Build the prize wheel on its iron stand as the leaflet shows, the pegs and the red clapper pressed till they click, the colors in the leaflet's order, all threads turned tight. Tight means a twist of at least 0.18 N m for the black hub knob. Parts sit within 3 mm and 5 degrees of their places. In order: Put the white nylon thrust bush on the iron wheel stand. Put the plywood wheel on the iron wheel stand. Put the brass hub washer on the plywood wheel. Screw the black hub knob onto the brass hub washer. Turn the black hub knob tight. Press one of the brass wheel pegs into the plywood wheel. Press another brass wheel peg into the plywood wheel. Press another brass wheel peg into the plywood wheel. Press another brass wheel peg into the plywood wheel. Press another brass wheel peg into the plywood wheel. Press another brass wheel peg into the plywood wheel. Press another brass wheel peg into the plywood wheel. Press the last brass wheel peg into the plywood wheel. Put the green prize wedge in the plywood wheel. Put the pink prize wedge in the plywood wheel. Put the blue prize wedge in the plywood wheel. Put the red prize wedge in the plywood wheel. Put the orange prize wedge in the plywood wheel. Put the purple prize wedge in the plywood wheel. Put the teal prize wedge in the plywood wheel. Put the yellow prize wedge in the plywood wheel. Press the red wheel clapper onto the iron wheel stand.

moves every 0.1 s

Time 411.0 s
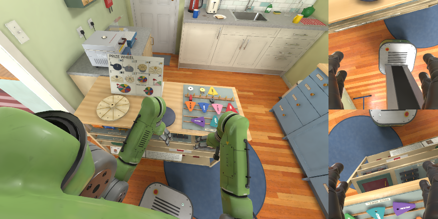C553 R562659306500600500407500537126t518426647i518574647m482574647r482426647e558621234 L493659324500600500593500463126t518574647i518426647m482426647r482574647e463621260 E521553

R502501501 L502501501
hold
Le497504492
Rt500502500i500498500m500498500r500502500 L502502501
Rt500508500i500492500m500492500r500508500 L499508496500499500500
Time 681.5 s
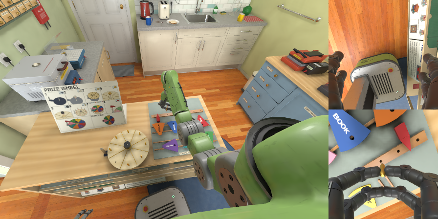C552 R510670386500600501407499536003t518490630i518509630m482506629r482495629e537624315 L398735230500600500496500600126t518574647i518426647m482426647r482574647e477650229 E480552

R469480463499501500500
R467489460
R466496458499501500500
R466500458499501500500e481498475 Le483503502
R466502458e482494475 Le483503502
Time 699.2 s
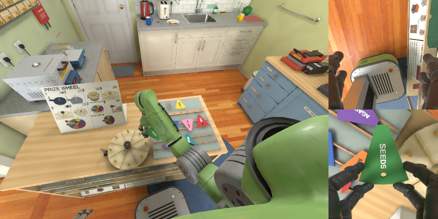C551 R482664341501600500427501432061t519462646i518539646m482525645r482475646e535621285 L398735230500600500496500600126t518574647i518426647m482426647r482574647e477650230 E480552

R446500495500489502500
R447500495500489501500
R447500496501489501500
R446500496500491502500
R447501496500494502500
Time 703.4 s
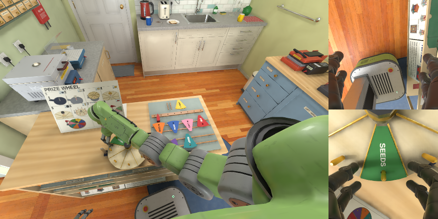C551 R432680337501600499443500418079t519453647i518547647m482548646r482453646e503617297 L399735230500600500496500600126t518574647i518426647m482426647r482574647e478650230 E480552

hold
R503498499
R503490499e484484500
R505480500t500499500i500501500m500501500r500499500e486481500 Le480501502
R516471503e493483500 Le480504502
R530469507500501500500e502488500 Le481507502
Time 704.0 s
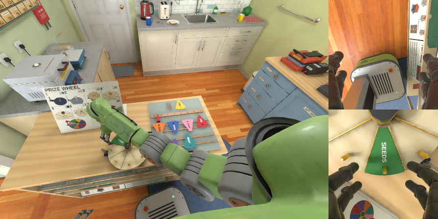C551 R434673337500600500444500417080t519452647i518548647m482548646r482452646e504615296 L399736230500600500496500600126t518574647i518426647m482426647r482574647e478650230 E480552

R543475512500503500500
R551485515499506500500
R554494516499509499500
R555499517500511499500
R555501516500513499500
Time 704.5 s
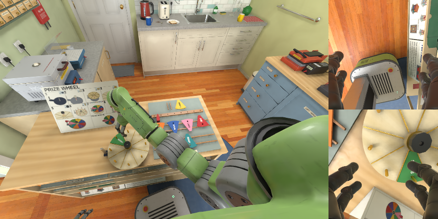C551 R458664345499600500434499425080t519452647i518548647m482548646r482452646e519618295 L398735230500600500496500600126t518574647i518426647m482426647r482574647e478650230 E480552

R555502516499514499500
R555502516499514499500
R556502517499514499500
R556502517500514499500
R556502517500514499500
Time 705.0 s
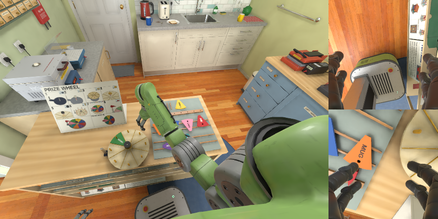C551 R486664353499600500418499443080t519452647i518548647m482548646r482452646e533621293 L398735230500600500496500600126t518574647i518426647m482426647r482574647e477650230 E480552

R555502517500514499500
R554502517500514499500e510496501
R554502516500514499500e509494500 Le481502502
R555502516500514499500
R555502516500514499500
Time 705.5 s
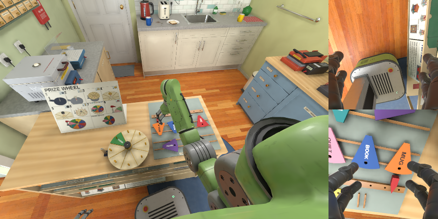C551 R510665361499600500407499464080t519452647i518548647m482548646r482452646e543622292 L398736230500600500496500600126t518574647i518426647m482426647r482574647e477651230 E480552

R554501517500513499500
R553503517500511499500
R552507516500508499500
R548516515500505500500
R540524512500503500500
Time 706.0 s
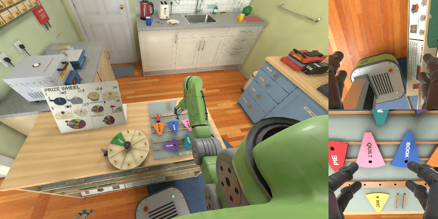C551 R540667370499600500401499483080t519452647i518548647m482548646r482452646e550623297 L398736230500600500496500600126t518574647i518426647m482426647r482574647e477651230 E480552

R525526508
R511523504
R503514501
R501506500
hold
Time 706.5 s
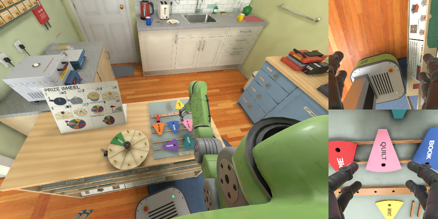C551 R546676372499600500401499484080t519452647i518548647m482548646r482452646e552626297 L398736230500600500496500600126t518574647i518426647m482426647r482574647e477651230 E480552

hold
hold
hold
R501502501
R501503501
hold
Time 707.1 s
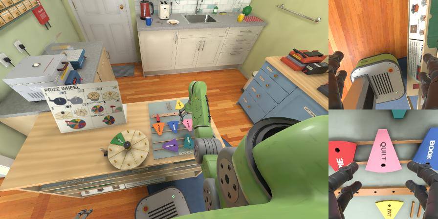C551 R546676372499600500401499484080t519452647i518548647m482548646r482452646e552626298 L398736230500600500496500600126t518574647i518426647m482426647r482574647e477651230 E480552

hold
hold
R500512501
R500523501
R500526500
R501523500
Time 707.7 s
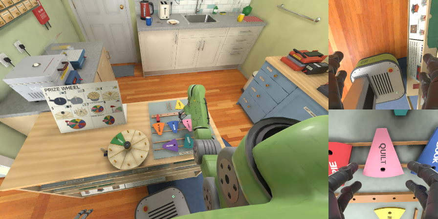C551 R546683372499600500401499484080t519452647i518548647m482548646r482452646e552629297 L398736230500600500496500600126t518574647i518426647m482426647r482574647e477651230 E480552

R501518501
R501514501
R501508500
hold
hold
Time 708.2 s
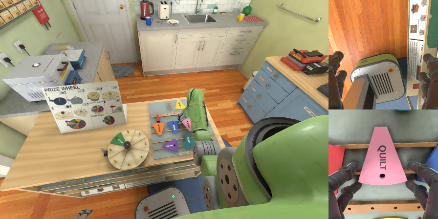C551 R546688372499600500401499484080t519452647i518548647m482548646r482452646e552631297 L398736230500600500496500600126t518574647i518426647m482426647r482574647e477651230 E480552

Rt500503500i500498500m500497500r500503500
Rt500508500i500492500m500491500r500509500
Rt500512500i500489500m500488500r500512500
Rt500510500i500488500m500488500r500512500
Rt500511500i500488500m500488500r500512500
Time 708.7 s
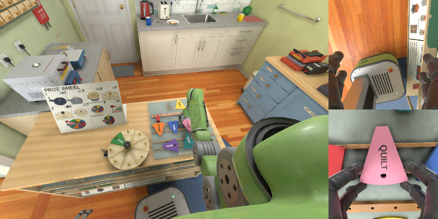C551 R546688372499600500401499484063t519461647i518540647m482538647r482462646e552631297 L398736230500600500496500600126t518574647i518426647m482426647r482574647e477651230 E480552

Rt500499500i500501500m500488500r500512500
Rt500504499i500494499m500497500r500503500
Rt500510498i500485497m500492498r500508498
Rt500517497i500475495m500487497r500513497
Rm500486496r500515496
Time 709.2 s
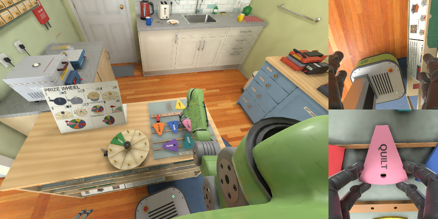C551 R546688372499600500401499484061t519462647i518539647m482528646r482472646e552631297 L398736230500600500496500600126t518574647i518426647m482426647r482574647e477650230 E480552

Rt499519496i500474494m500486496r500515496
Rt499517496i500476495m500492498r500508498
Rm500494499r500505499
Rt499517497
hold
R502501501
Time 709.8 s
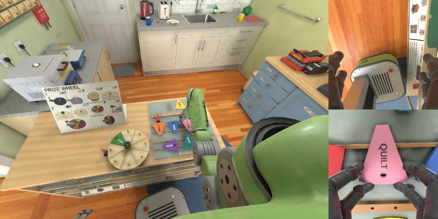C551 R546688372499600500401499484061t519462646i518539646m482526645r482476645e552631297 L398736230500600500496500600126t518574647i518426647m482426647r482574647e477650230 E480552

R502497501
R501490500
R499478499
R496467498
R486460494500499500500e489480494 Le482504502
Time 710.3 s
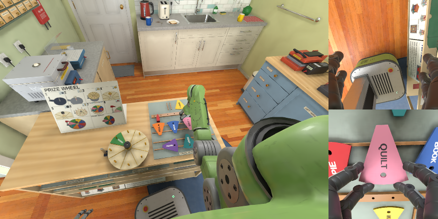C551 R545679371499600501401499484061t519462647i518539646m482526645r482476645e552628296 L398736230500600500496500600126t518574647i518426647m482426647r482574647e477651230 E480552

R475461488499496500500
R463469483499491500500
R455480479499487500500
R450490477499481500500
R449496476499477500500
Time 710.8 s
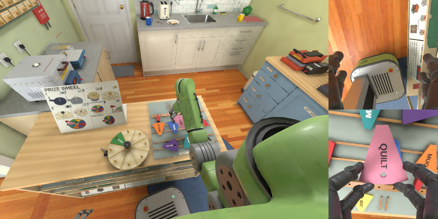C551 R525665363500600501406500466061t519462647i518539646m482526645r482476645e546622291 L398735231500600500496500600126t518574647i518426647m482426647r482574647e477650230 E480552

R449500476499475500500
R450501476499474501500
R449501475499474501500
R449501475500474501500i501475495m501494499r501504500
R449501476500474501500
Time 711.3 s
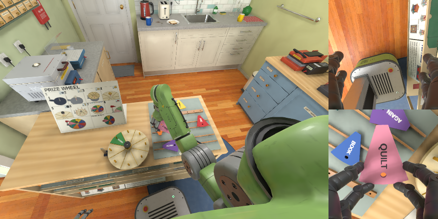C551 R498664350501600500431501428061t519462647i518539646m482526645r482475645e540621286 L398735231500600500496500600126t518574647i518426647m482426647r482574647e477650230 E480552

R449501476499474501500e474491501
R450501476499474501500e471491502
R449501475500474501500i501475495m501494499r501505499e468492503
R450501475500474501500e465493503
R450500475500474501500e462491504
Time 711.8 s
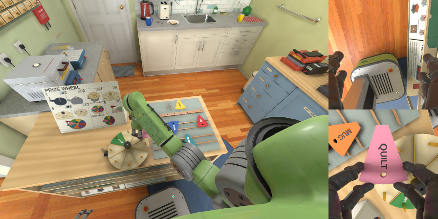C551 R470665337501600500472500404061t519462647i518539646m482526645r482475646e530619287 L398736231500600500496500600126t518574647i518426647m482426647r482574647e477650230 E480552

R450501476500474501500e459490504
R450500476500475501500e456487504
R450500475500478501500
R451501475499482501500
R452503476500488501500
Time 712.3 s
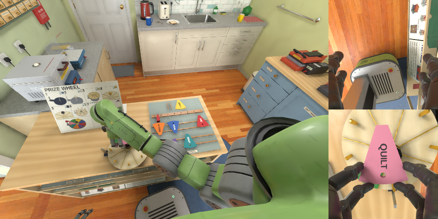C551 R443665325501600499513499401061t519462647i518539646m482526646r482475646e514614288 L399735231500600500496500600126t518574647i518426647m482426647r482574647e478650230 E480552

R456506478500494502500
R469510483500497502500
R484512490i501475495m501494499r501505499
R496509496i501475495m501494499r501505499
Ri501475495m501494499r501505499
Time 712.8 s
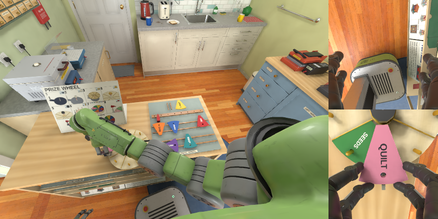C551 R428669318501600499520499402061t519462647i518539646m482526646r482475646e504613287 L399735231500600500496500600126t518574647i518426647m482426647r482574647e478650230 E480552

Ri501475495m501494499r501505499
Ri501475495m501494499r501505499
R503502500i501475495m501494499r501505499
R503508499i501475495m501494498r501505499
R504513499499500499500i501475495m502494498r502505499
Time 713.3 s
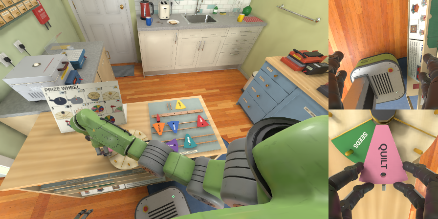C551 R428670318500600500519500402061t519462647i518539646m482526646r482475646e503614287 L399735231500600500496500600126t518574647i518426647m482426647r482574647e478650230 E480552

R505515499i502475495m502494498r502505499
R504512500i502475495m502494499r502505499
R504512500i502475495m502494499r502505499
R503512499i502475495m502494499r502505499
R503512499i502475495m502494499r502505499
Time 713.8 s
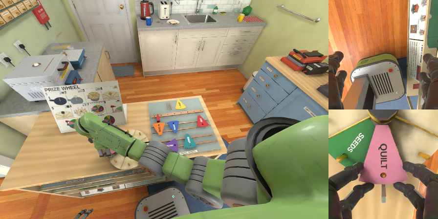C551 R428677318501600499519498402061t519462647i518539646m482526646r482475646e503616287 L399735231500600500496500600126t518574647i518426647m482426647r482574647e478650230 E480552

R503509499t499513498i501481497m501495499r501503499
R504505500t500505500i500494500m500498500r500501500
R504502499500500500500t500499500i500501500m500501500r500499500
Rt500499500i500501500r500499500
Rt500498500i500502500m500502500r500498500
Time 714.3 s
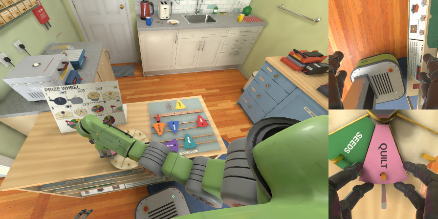C551 R428680318501600499520498402065t520460647i518541647m482527646r482474646e503617287 L399735231500600500496500600126t518574647i518426647m482426647r482574647e478650230 E480552

Rt500498500i500502500m500503500r500497500
Rt500495500i500505500m500509500r500491500
Rt499489500i500510500m500522500r500477501
Ri500508500m500525500r500474500
Rt499495500i500504500m500517500r500484500
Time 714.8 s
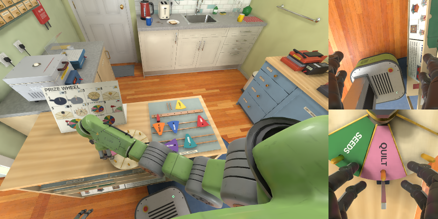C551 R428680318501600499519498402083t519450647i518549647m482544647r482456647e503617287 L399735231500600500496500600126t518574647i518426647m482426647r482574647e478650230 E480552

Rt499501500i500499500m500504500r500496500
Rt500504500i500497500m500497500r500503500
hold
hold
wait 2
R503500499
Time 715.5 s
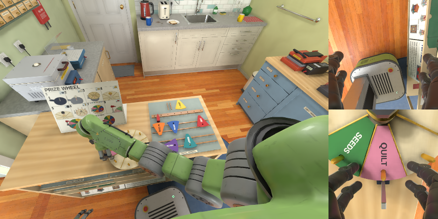C551 R428680318501600499520498402079t519452647i518547647m482548646r482453646e503617287 L399735231500600500496500600126t518574647i518426647m482426647r482574647e478650230 E480552

R503499498
hold
hold
hold
R504490500
R506480501t500499500i500501500m500501500r500498500
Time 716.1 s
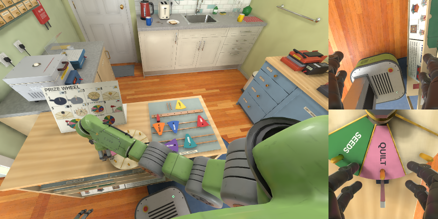C551 R428679317502600498520498402079t519453647i518547647m482547646r482453646e503617287 L399735231500600500496500600126t518574647i518426647m482426647r482574647e478650230 E480552

R515471506
R526469512500498500500
R538476519500493500500
R546486523500487499500
R550495526500480499500
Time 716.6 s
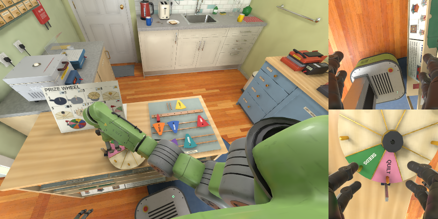C551 R442665325501600499529499404080t519452647i518548647m482548646r482451646e513614288 L399735231500600500496500600126t518574647i518426647m482426647r482574647e478650230 E480552

R550498526499475499500
R550501526499472499500
R550502526500471499500e513490503 Le480504502
R550502526500471500500
R551502526500471500500
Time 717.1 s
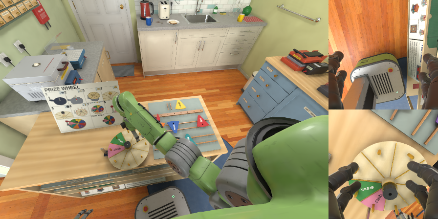C551 R464664337500600499567499426080t519452647i518548647m482548646r482451646e527612288 L399735231500600500496500600126t518574647i518426647m482426647r482574647e478650230 E480552

R551502526500471499500e509499504
R550502526500471499500e507504505 Le482505502
R549501526500471499500e506504506
R550502526500471499500e506501506
R550502525500471500500e506502506 Le481503502
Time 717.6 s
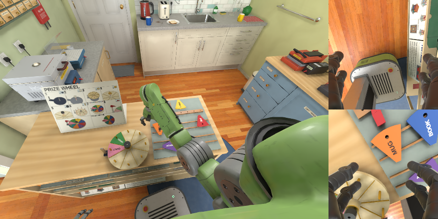C551 R491664352500600499597499474080t519452647i518548647m482548646r482451646e537614289 L398735231500600500496500600126t518574647i518426647m482426647r482574647e477650230 E480552

R549501525500472500500e505500507
R549503525500475500500e504500508
R548507525501480499500e504500509
R543516523501487499500e503504508 Le482504502
R535523519500493499500
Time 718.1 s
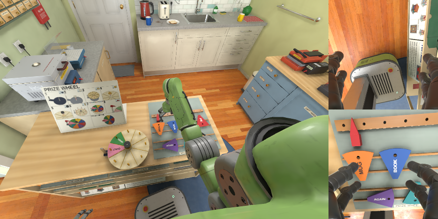C551 R515666365500600500599500513080t519452647i518548647m482548646r482451646e543616294 L398735231500600500496500600126t518574647i518426647m482426647r482574647e477650230 E480552

R522526511
R511522505
R503513501
R501505500501500500500
hold
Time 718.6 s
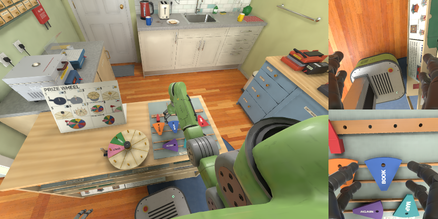C551 R521675368501600499599500516080t519452647i518548647m482548646r482451646e545619295 L398735230500600500496500600126t518574647i518426647m482426647r482574647e477650230 E480552

hold
hold
hold
R501502501
hold
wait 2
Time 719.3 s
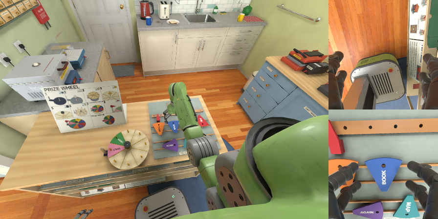C551 R521675368500600500599500516080t519452647i518548647m482548646r482451646e545619295 L398735230500600500496500600126t518574647i518426647m482426647r482574647e477650230 E480552

R502512500
R502523501
R502527501
R501523501
R501518500
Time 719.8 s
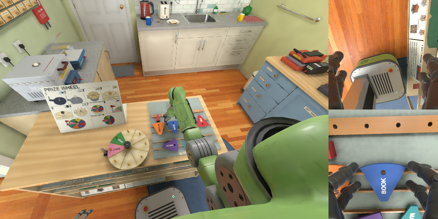C551 R521684368501600499599500516080t519452647i518548647m482548646r482451646e544623295 L398735230500600500496500600126t518574647i518426647m482426647r482574647e477650230 E480552

R501514500
R501508500
hold
hold
Rt500503500i500498500m500497500r500503500
R502501500t500508500i500492500m500491500r500509500
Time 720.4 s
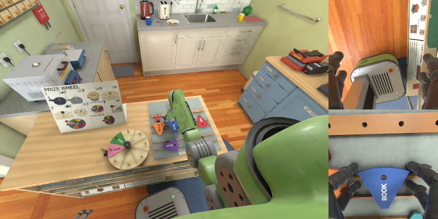C551 R521688368500600500599500516080t519452647i518548647m482548646r482451646e544624295 L398735230500600500496500600126t518574647i518426647m482426647r482574647e477650230 E480552

Rt500512500i500489500m500488500r500513500
Ri500489499m500488500r500512500
Rt500510499i500488499m500488500r500512500
Rt500512500i500488500m500501500r500499500
Rt500501500i500499500m500498500r500502500
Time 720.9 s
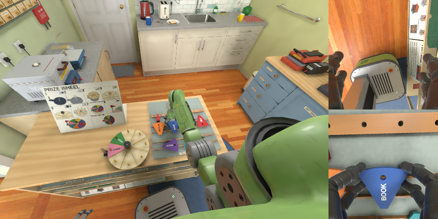C551 R521688368500600500599500516053t519466647i518535646m482539647r482461647e545624295 L398735230500600500496500600126t518574647i518426647m482426647r482574647e477650230 E480552

Rt500503499i500493499m500490499r500510499
Rt500507498i500487497m500481497r500519497
Rt500512496i500482495m500477495r500524495
Rt499510497
Ri500488497
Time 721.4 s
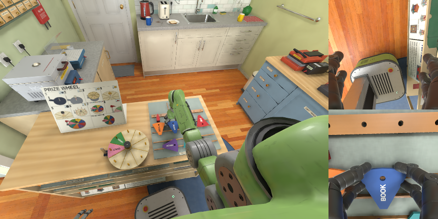C551 R521688368500600500599500516034t519475644i518525644m482537646r482460647e545624295 L398735230500600500496500600126t518574647i518426647m482426647r482574647e477650230 E480552

hold
hold
R501496500
R501490500
R500478500
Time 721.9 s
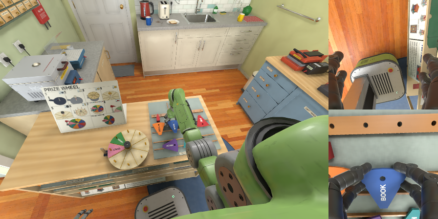C551 R521685368500600500599500516034t519474644i518524644m482537646r482460647e545623295 L398735230500600500496500600126t518574647i518426647m482426647r482574647e477650230 E480552

R497467498
R485459493500504500500
R473460487500509500500
R462469482499516500500
R455480478499523500500
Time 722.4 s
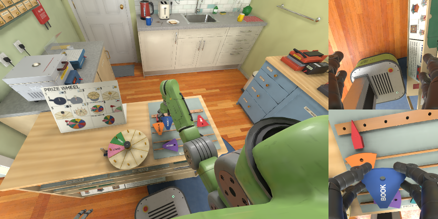C551 R508666362501600500600499499034t519474644i518524644m482537646r482460647e542617293 L398735231500600500496500600126t518574647i518426647m482426647r482574647e477650230 E480552

R450489476499527500500
R449496475499528501500
R449500475500528501500
R449502475500527501500
R451504476500521501500
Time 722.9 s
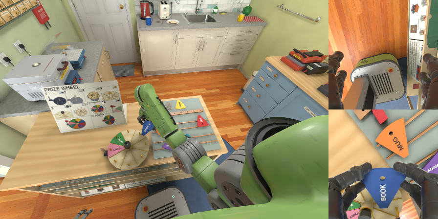C551 R481664349501600500588499452034t519474644i518524644m482537646r482460647e533619291 L398735230500600500496500600126t518574647i518426647m482426647r482574647e477650230 E480552

R455507478499514501500
R467512484499507501500
R482514490
R494510495500500501500
hold
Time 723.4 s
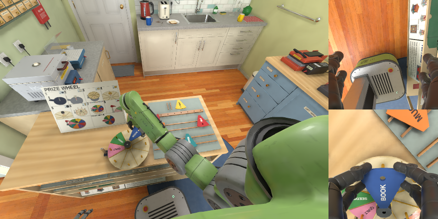C551 R468669343501600500583499444034t519474644i518524644m482537646r482460647e526622291 L399735230500600500496500600126t518574647i518426647m482426647r482574647e478650230 E480552

hold
hold
hold
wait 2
R503501500
hold
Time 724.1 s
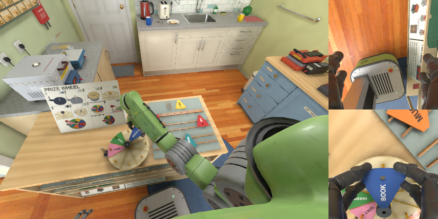C551 R468669343500600500583499444034t519474644i518524644m482537646r482460647e526622291 L399735230500600500496500600126t518574647i518426647m482426647r482574647e478650230 E480552

hold
hold
R502508500499500501500
R503514500498500501500
R503516500
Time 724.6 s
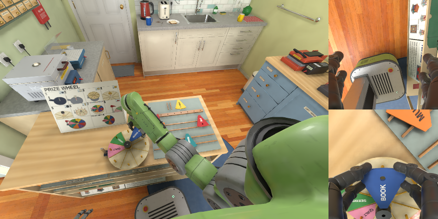C551 R468672344500600498583499444034t519474644i518524644m482537646r482460647e526624292 L398735231500600500496500600126t518574647i518426647m482426647r482574647e478650230 E480552

R502514500
R502513499
R502513499
R502513499
R502510500i500492498m500479496r500523496
